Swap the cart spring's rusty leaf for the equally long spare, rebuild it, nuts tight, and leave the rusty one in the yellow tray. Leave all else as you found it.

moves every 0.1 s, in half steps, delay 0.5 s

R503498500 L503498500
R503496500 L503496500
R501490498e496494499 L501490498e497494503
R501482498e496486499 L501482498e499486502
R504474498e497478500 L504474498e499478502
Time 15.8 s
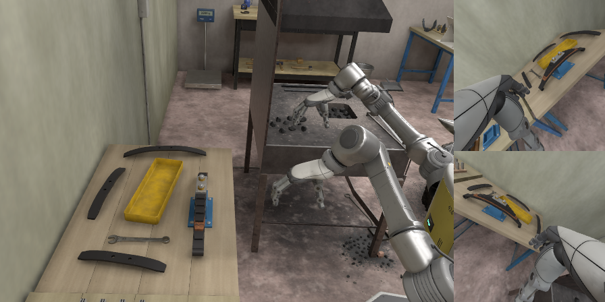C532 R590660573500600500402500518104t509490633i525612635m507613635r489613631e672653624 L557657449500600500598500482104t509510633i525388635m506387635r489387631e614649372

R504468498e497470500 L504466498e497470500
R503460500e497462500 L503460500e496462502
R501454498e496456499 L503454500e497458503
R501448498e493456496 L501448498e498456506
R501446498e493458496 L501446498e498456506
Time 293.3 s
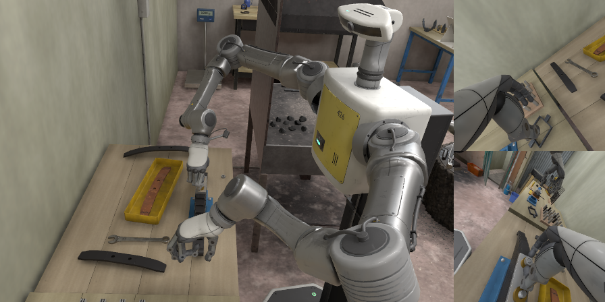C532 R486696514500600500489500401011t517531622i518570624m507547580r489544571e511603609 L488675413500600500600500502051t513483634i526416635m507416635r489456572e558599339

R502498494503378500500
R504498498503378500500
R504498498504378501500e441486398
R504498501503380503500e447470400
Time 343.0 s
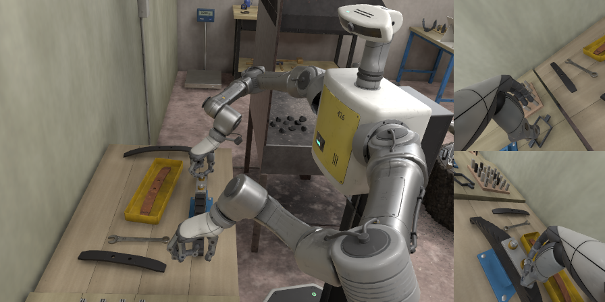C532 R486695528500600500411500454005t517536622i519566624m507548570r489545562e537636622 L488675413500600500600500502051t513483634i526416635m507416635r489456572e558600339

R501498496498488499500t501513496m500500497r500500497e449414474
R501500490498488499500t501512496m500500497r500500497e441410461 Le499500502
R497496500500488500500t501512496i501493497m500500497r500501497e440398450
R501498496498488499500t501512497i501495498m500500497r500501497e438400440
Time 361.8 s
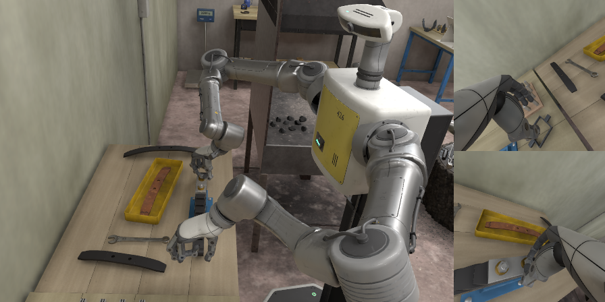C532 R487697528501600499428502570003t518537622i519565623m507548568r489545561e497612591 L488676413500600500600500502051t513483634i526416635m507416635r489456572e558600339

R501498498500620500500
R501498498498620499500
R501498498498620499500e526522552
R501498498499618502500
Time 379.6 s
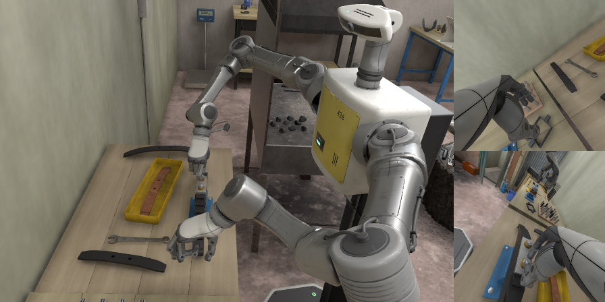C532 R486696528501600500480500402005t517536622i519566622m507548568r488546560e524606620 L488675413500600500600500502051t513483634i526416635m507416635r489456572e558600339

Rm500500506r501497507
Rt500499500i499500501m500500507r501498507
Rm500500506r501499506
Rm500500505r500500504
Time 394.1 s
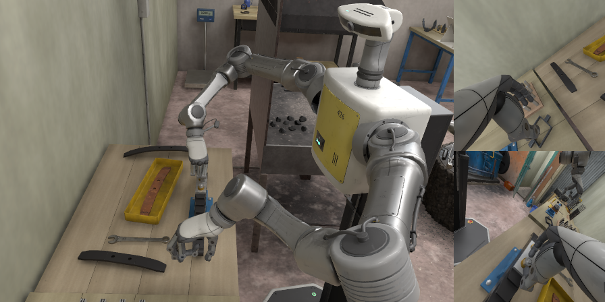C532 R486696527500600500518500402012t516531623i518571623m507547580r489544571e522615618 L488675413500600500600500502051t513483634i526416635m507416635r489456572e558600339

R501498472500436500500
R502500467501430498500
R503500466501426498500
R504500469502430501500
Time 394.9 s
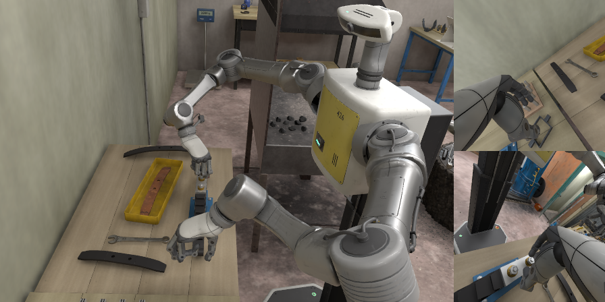C532 R486690520500600499566500425013t516531623i518572623m507547580r489544571e509617606 L488675413500600500600500502051t513483634i526416635m507416635r489456572e558600339

R503522497500490500500
R503520500
R502514501t501503499i500499500
R503508500t501506499i500495500
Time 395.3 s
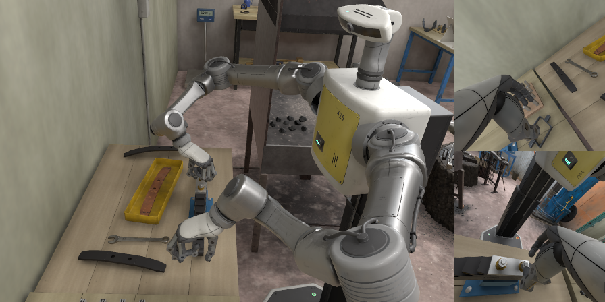C532 R486691514500600500593500463013t516531623i518572623m507547580r489544571e499620592 L488675413500600500600500502051t513483634i526416635m507416635r489456572e558600339

R503502500t501506500
Ri501495500
Rt501504500i501495500
Rt500502500i500495500
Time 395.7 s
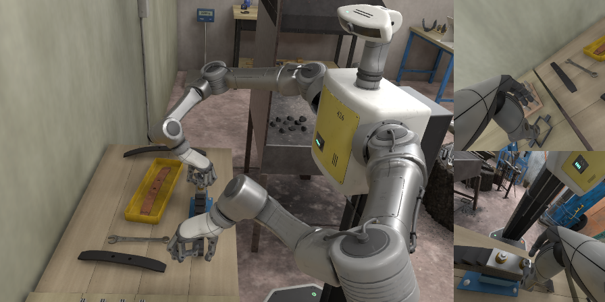C532 R486695513501600500596499474013t516531623i518572623m507547580r489544571e497623588 L488675413500600500600500502051t513483634i526416635m507416635r489456572e558600339

Rt500505498i500495498
Rt502516494i503485492m500500498r500500498
Rt503527487i505476484m500500496r500500497
Rt503528486i505475484r500500497
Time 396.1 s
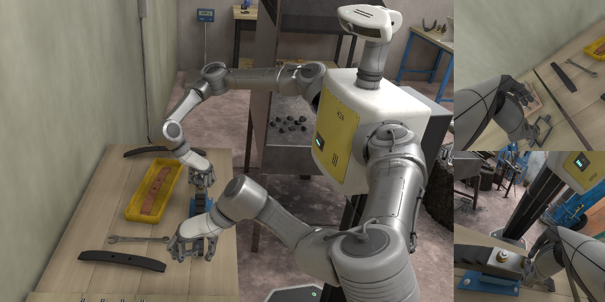C532 R486696513501600500596499473005t517536623i519567624m507547580r489544571e497624588 L488675413500600500600500502051t513483634i526416635m507416635r489456572e558600339

Rt503527487m500500497r500500497
Rt503528486m500500497r500500497
Rt503528486i505474483m500500497r500500497
Rt503529485i505473483m500500497r500500497
Rt503529485i505473482m500500497r500501497
Rt504530485m500500497r500501497
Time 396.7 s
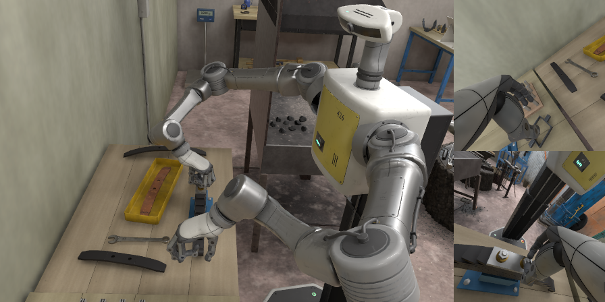C532 R486696513501600500596499473001t518539622i520565623m507547576r489544568e497623588 L488675413500600500600500502051t513483634i526416635m507416635r489456572e558600339

R502500501500504500500t504530485m500500497
R502500501500522500500t504530485m500501497r500501498
R502500501500544500500t503529484
R503500503499556502500t503530484r500501499
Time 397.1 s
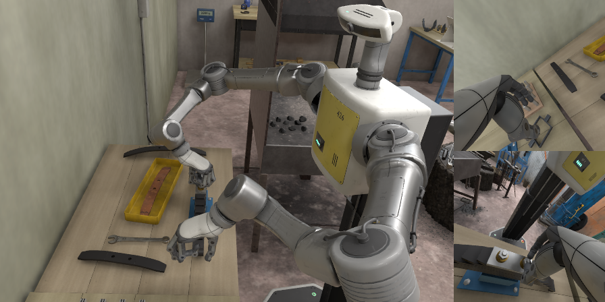C532 R486696513501600500596500473001t518539622i519565623m507547573r489544565e497623588 L488675413500600500600500502051t513483634i526416635m507416635r489456572e558600339

R502500504499558502500t504530484r500501499
R503500503500558500500t504530484
R503500503500558500500t504530484
R503500503500558500500t504530484
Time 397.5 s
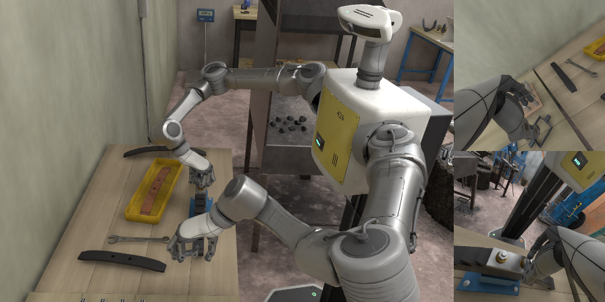C532 R486696513501600500594500467001t518539622i519565623m507548569r489545562e498623589 L488675413500600500600500502051t513483634i526416635m507416635r489456572e558600339

R505502504498556499500t503524489i503479488
R506502505498536499500t501509497i501493497
Rt500500499i500501500
Rt500499499i500502500
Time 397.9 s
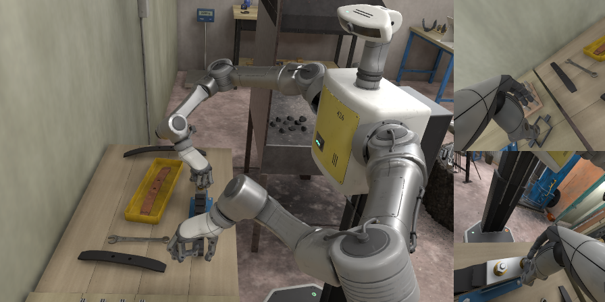C532 R486696513500600500574500433002t518538623i520564623m507548568r489546560e504623598 L488675413500600500600500502051t513483634i526416635m507416635r489456572e558600339

hold
Rt500499500i500502500
Rt500497500i500504500
Rt499493500i499506500m500499503r500499503
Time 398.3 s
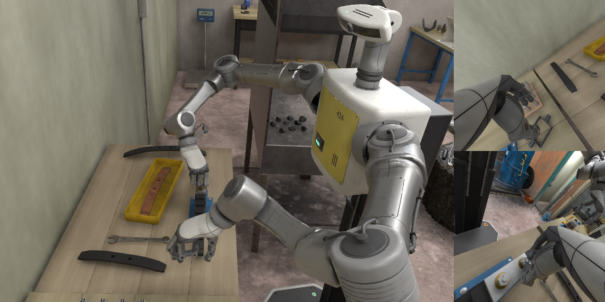C532 R485696513500600500546500411002t517538623i520563623m507548568r489546560e509621605 L488675413500600500600500502051t513483634i526416635m507416635r489456572e558600339

Rt499493500i498507501m500499507r500498506
Rt499496500i498503501m500498508r500497507
Rt500500499i499499501m500499508r500498507
Rt500501500i500498500m500500505r500499505
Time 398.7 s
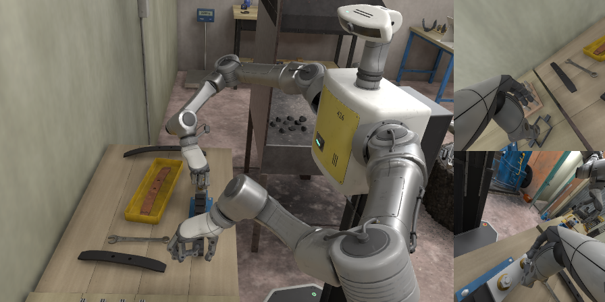C532 R486696513500600500545500411005t517536622i520566623m507548568r489546560e510621606 L488675413500600500600500502051t513483634i526416635m507416635r489456572e558600339

Rt500501500m500501503
Rm500501502r500500502
Rt500501500
R501498498500496500500
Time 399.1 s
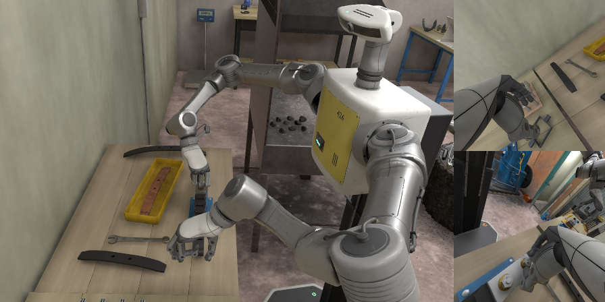C532 R486696514500600500545500411014t516529622i518573624m507547574r489544566e510622606 L488675413500600500600500502051t513483634i526416635m507416635r489456572e558600339

R501498498500468500500
R503498500500438500500t500501500i500498500
R501500498502424501500t501505500i501495500
R503500497502426501500
R503498497501452498500t501505500i501495500
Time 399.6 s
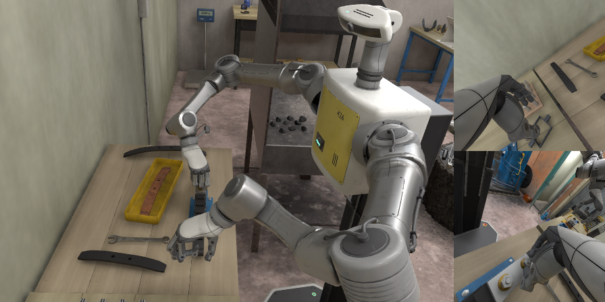C532 R486696513500600500545500411012t516531622i518571624m507547580r489543571e510621606 L488675413500600500600500502051t513483634i526416635m507416635r489456572e558600339

Rt501505500i500498500
R502498501502496501500t501505500i499500500
Rt500505498i500494497
R504498501500500500500t501515493i503483491m500500497r500501498
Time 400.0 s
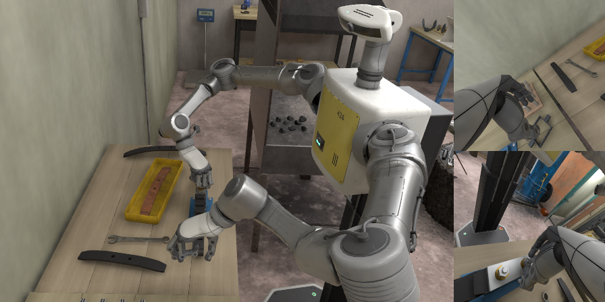C532 R486696513500600499575500433010t517532622i518569624m507547580r489543571e504624599 L488675413500600500600500502051t513483634i526416635m507416635r489456572e558600339

R503498500500504500500t503525488i506473484r500500497
R502498501500524500500t503527487i506474484m500500496r500500497e508496512
R502498501500544500500t503528486i506473484m500500497r500500497
R502500504500554500500t503530485i506473483m500500497r500500497
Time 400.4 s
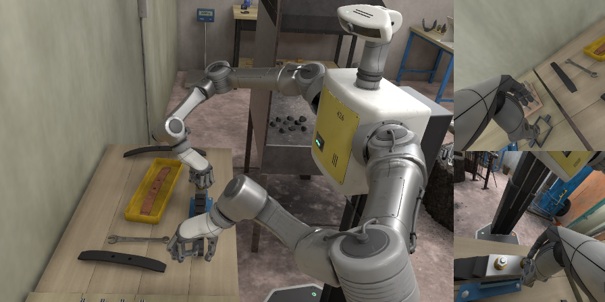C532 R486696513500600500587500451004t517537623i519567624m507547580r489543571e500624594 L488675413500600500600500502051t513483634i526416635m507416635r489456572e558600339

R502500504500558500500t504530484m500500497r500500497
R502502507500558500500t504531484m500500497r500500497
R503502508499558502500t504532483i506475484m500500497r500501497
R506502508500558500500t504531483m500500497r500501497
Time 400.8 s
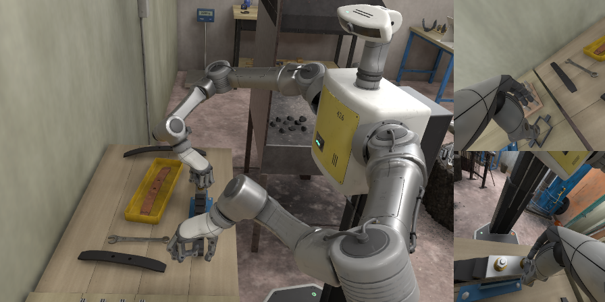C532 R486696513500600500583500445002t518538622i519564623m507547577r489543569e501623595 L488675413500600500600500502051t513483634i526416635m507416635r489456572e558600339

R510502506498554499500t502524489i504481489r500500498
R513502506498534499500t500508497i501493497m500500501r500499501
Rt500499500i500501501
R514502505501502498500i500502501
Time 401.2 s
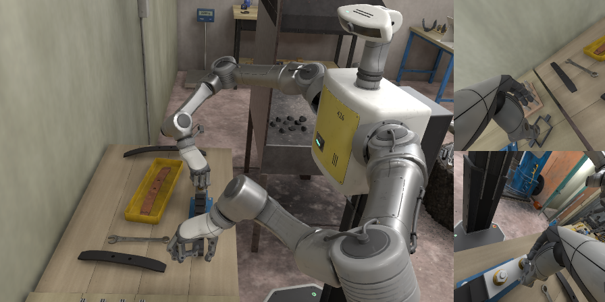C532 R485696512500600500555500417002t517537623i519562623m507547573r489543565e507622603 L488675412500600500600500502051t513483634i526416635m507416635r489456572e558600339

Rt500499500i500503501r500500501
Rt500499500
Rt499497500i499503500
Rt499494499i499507500m500500503r500500502
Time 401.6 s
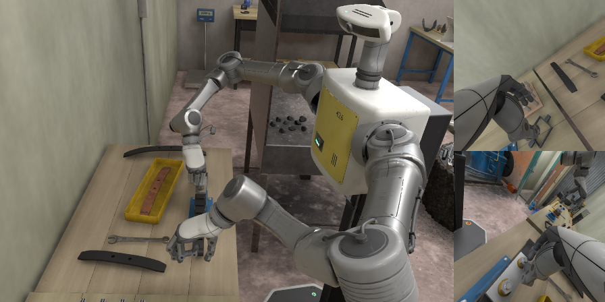C532 R484696513499600499523500403000t517538623i519561622m507547570r489544562e512619609 L488676413500600500600500502051t513483634i526416635m507416635r489456572e558600339

Ri498508500m500500505r500500504
Rt500497499i499506500m500500506r500500505
Rt500500499i500501500m500500505r500500504
Rt500501500r500500503
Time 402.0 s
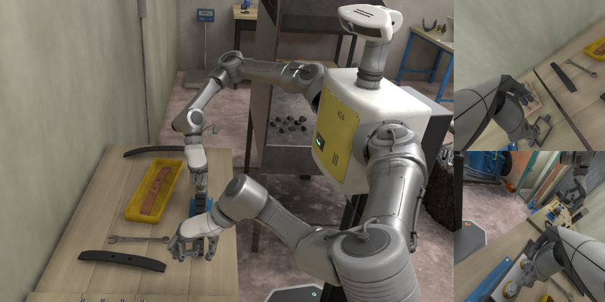C532 R486696514500600500522500402004t517536623i519564623m507547572r489543564e513618610 L488675413500600500600500502051t513483634i526416635m507416635r489456572e558600339

hold
hold
hold
R503490500t500498500i500502500m500500501
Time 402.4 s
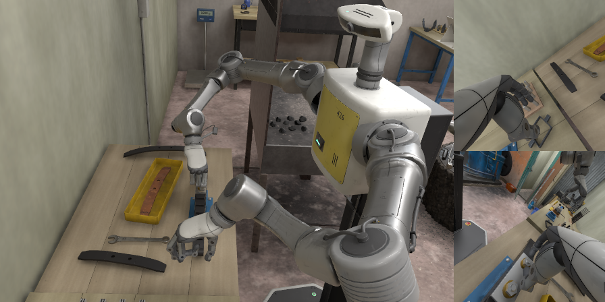C532 R486696514500600500522500402013t516530622i518572623m507547577r489543568e513619610 L488675413500600500600500502051t513483634i526416635m507416635r489456572e558600339

R503478503t499496500i499503500
R505462510
R508450518
R514442533
R519440546
R519444551
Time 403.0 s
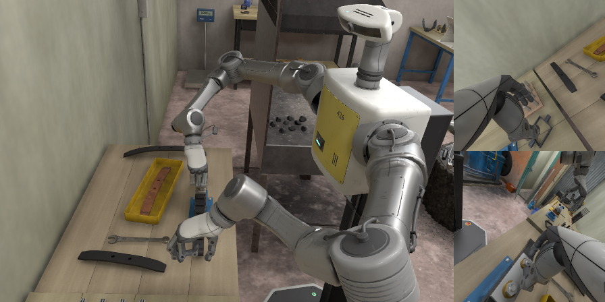C532 R486696514500600500522500402012t516531622i518571623m507547580r489543571e513618610 L488675413500600500600500502051t513483634i526416635m507416635r489456572e558600339

R519454548
R514468536
R508482521
R503490508
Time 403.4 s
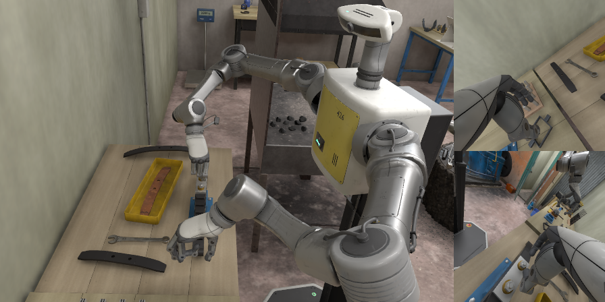C532 R487686518500600500522500402017t516527622i517574623m507547580r489543571e516612614 L488675413500600500600500502051t513483634i526416635m507416635r489456572e558600339

hold
hold
hold
hold
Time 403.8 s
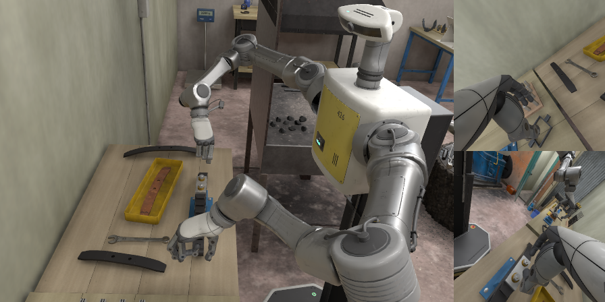C532 R490676528500600500522500402017t516527622i517574623m507547580r489543571e525604621 L488675413500600500600500502051t513483634i526416635m507416635r489456572e558600339

hold
hold
hold
hold
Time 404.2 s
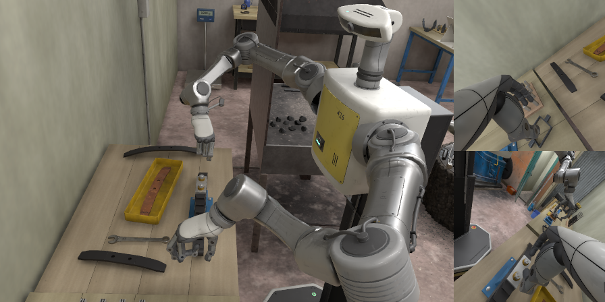C532 R490675529500600500522500402017t516527622i517574623m507547580r489543571e526603621 L488675413500600500600500502051t513483634i526416635m507416635r489456572e558600339

hold
hold
hold
hold
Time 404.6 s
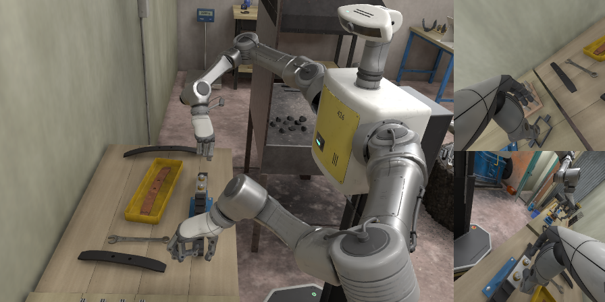C532 R491675529500600500522500402017t516527622i517574623m507547580r489543571e526603621 L488675413500600500600500502051t513483634i526416635m507416635r489456572e558600339

hold
hold
hold
hold
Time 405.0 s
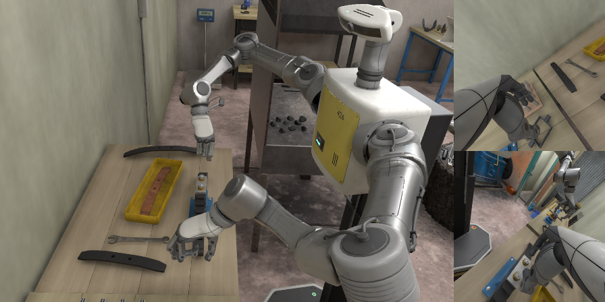C532 R490675529500600500522500402017t516527622i517574623m507547580r489543571e526603621 L488675413500600500600500502051t513483634i526416635m507416635r489456572e558600339

done
